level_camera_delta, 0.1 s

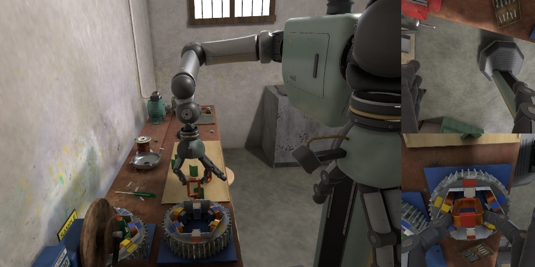R -44 480 759, 3 99 -12, 100 -2 4, 40, tips 0 -30 145, 23 97 134, 0 27 146, -23 101 130. L 187 249 266, 0 100 0, -16 0 99, 126, tips 0 76 145, 23 -74 147, 0 -74 147, -23 -74 147. Base. Camera 649, -2 38 93, 100 4 0

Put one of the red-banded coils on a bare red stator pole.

R505510474499505501485t500517496i500505495m500475492r500503497 L500500500500500500500 B500500500
